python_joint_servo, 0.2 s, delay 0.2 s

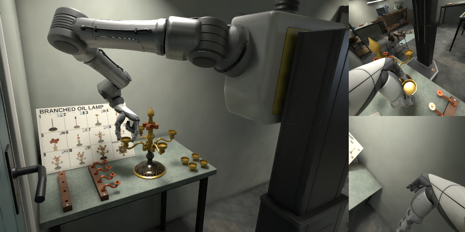R joints 77 71 -50 110 -103 80 -140, 585 -205 488, 0 -6 -100, 96 28 -2, 104, tips 9 -10 133, 25 112 135, 7 113 135, -11 113 131. L joints 72 74 -95 107 124 -67 -75, 447 357 182, -26 23 -94, 39 91 12, 26, tips 14 -20 134, 16 -76 136, 7 -49 67, -11 -47 60. Torso joints 808. Base. Camera -396 589 543, 84 -46 -28, -46 -88 5
right.servo_j([1.344, 1.248, -0.873, 1.926, -1.794, 1.400, -2.451])
right.gripper.move(0.104)
right.move_thumb(0.009, -0.010, 0.133)
right.move_index(0.025, 0.112, 0.135)
right.move_middle(0.007, 0.113, 0.135)
right.move_ring(-0.011, 0.113, 0.131)
left.servo_j([1.250, 1.286, -1.664, 1.865, 2.161, -1.165, -1.303])
left.gripper.move(0.026)
left.move_thumb(0.014, -0.020, 0.134)
left.move_index(0.016, -0.076, 0.136)
left.move_middle(0.007, -0.049, 0.067)
left.move_ring(-0.011, -0.047, 0.060)
torso.move(0.808)
base.move(0.000, 0.000, 0.000)

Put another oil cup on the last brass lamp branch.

left.servo_j([1.272, 1.275, -1.647, 1.842, 2.177, -1.210, -1.312])
left.gripper.move(0.029)
left.move_thumb(0.013, -0.017, 0.134)
left.move_index(0.017, -0.079, 0.136)
left.move_middle(0.007, -0.048, 0.068)
